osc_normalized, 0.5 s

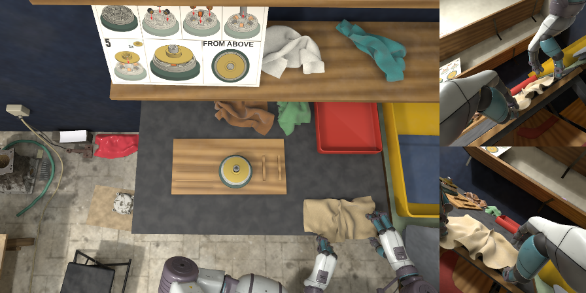R 570 -159 41, 46 17 -87, 82 28 49, 64, tips 21 16 153, 30 100 155, 6 100 154. L 486 1 17, 71 -5 -70, -70 5 -71, 0, tips 21 -46 154, 30 -60 154, 7 -57 153. Base. Camera 458 383 1209, 25 5 -97, 19 -98 0

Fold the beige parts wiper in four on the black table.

[-0.032, -0.007, -0.019, 0.000, 0.000, 0.000, 0.15, 0.001, 0.032, 0.000, 0.000, -0.036, 0.000, 0.000, -0.042, 0.000, 0.024, -0.002, -0.043, -0.010, -0.109, -0.028, 0.95, -0.009, 0.145, 0.047, 0.002, -0.166, 0.038, -0.006, -0.097, 0.018, 0.000, 0.000, 0.000]
